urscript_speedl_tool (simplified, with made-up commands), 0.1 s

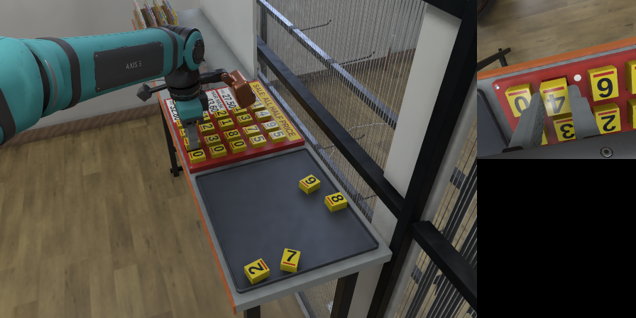R -134 566 737, -1 100 0, -32 0 95, 27. Camera 606, -3 65 76, 100 4 0

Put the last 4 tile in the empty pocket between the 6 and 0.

speedl(in_tool([0.007, 0.011, 0.012, 0.00, 0.00, 0.00]), a=5)
rq_move(255)
